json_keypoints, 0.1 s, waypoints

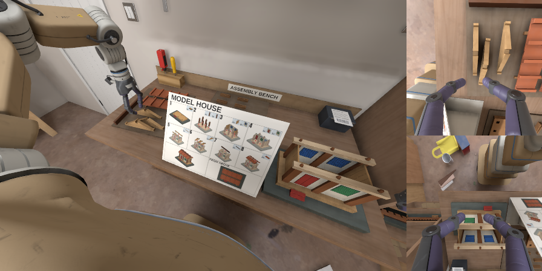R 292 -293 288, -1 0 -100, 1 100 0, 34, tips 0 -25 146, 0 25 147. L 407 518 151, 0 -1 -100, 98 21 0, 31, tips 0 24 146, 0 -24 147. Base. Head 25 50. Camera 86 36 550, 58 27 -77, 42 -91 0
{"right": {"points": [292.6, -293.5, 408.2, 291.4, -320.6, 288.2, 291.8, -266.3, 288.2], "thumb": [0.0, -25.3, 146.2], "index": [0.0, 25.5, 146.7]}, "left": {"points": [406.7, 518.7, 271.3, 431.7, 523.0, 151.2, 381.6, 512.2, 151.4], "thumb": [0.0, 24.0, 146.3], "index": [0.0, -23.9, 146.6]}, "base": [0.0, 0.0, 0.000], "head": [0.436, 0.873]}

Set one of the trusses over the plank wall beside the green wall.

{"right": {"points": [292.2, -293.9, 408.1, 292.7, -320.9, 287.9, 292.9, -265.7, 288.2], "thumb": [0.0, -25.6, 146.2], "index": [0.0, 25.4, 146.7]}, "left": {"points": [407.8, 518.6, 270.6, 432.5, 523.2, 150.4, 382.4, 511.9, 150.7], "thumb": [0.0, 23.9, 145.3], "index": [0.0, -24.6, 146.6]}, "base": [-8.5, 6.2, 0.028], "head": [0.433, 0.873]}
